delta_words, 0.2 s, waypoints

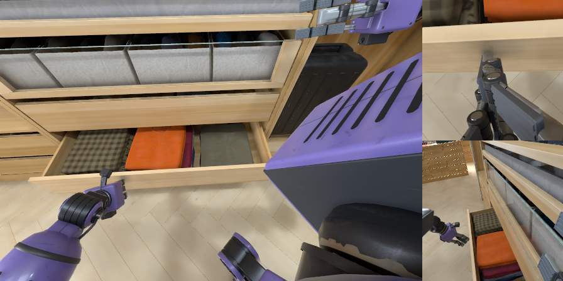R 195 125 395, -97 20 11, 18 34 92, 128. L -353 636 217, -13 85 50, 97 0 25, 0. Camera 743, 0 81 58, 100 0 0

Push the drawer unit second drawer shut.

R right 0 tipaway 0 L left 3 up 1 away 53 tipaway 0
